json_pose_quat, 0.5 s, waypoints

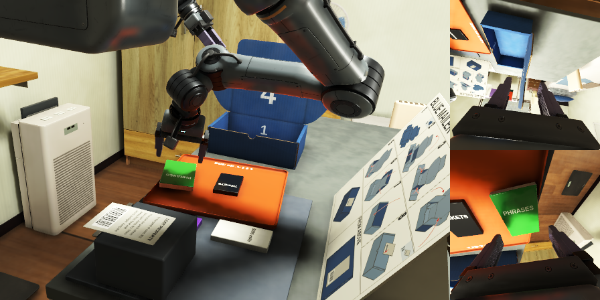R 285 -28 1009, 36 28 -89, -44 89 10, 94. L 668 81 1216, 9 -70 -71, 99 13 0, 55. Base. Camera -491 -507 1403, 84 39 -38, 44 -89 7
{"right": {"position": [0.285, -0.028, 1.009], "rotation": [0.213, -0.209, 0.949, 0.101], "gripper": 0.094}, "left": {"position": [0.668, 0.081, 1.216], "rotation": [0.286, 0.611, 0.693, -0.253], "gripper": 0.055}, "base": [0.000, 0.000, 0.000]}

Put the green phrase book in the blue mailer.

{"right": {"position": [0.284, -0.028, 0.965], "rotation": [0.223, -0.214, 0.946, 0.102]}}
